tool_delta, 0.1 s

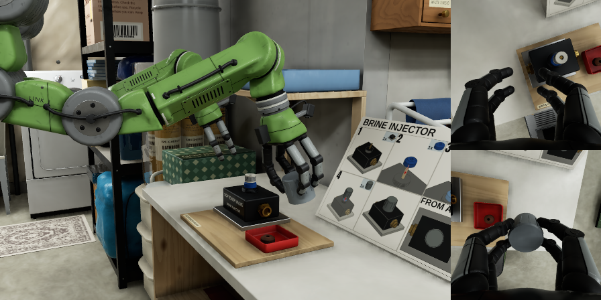R 138 224 809, 31 95 4, 54 -15 -83, 35, tips 18 -26 146, 18 25 146, -18 25 146, -18 -25 146. L -1 228 1161, 41 91 6, 11 2 -99, 42, tips 19 29 146, 18 -29 146, -18 -29 146, -18 29 146. Base. Camera 403, 0 19 98, 100 1 0

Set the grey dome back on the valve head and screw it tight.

R520447498506496485485t499516495i505475491m505476491r505525490 L469457484505498495499t500500500i500500500m500500500r500500500 B500500500
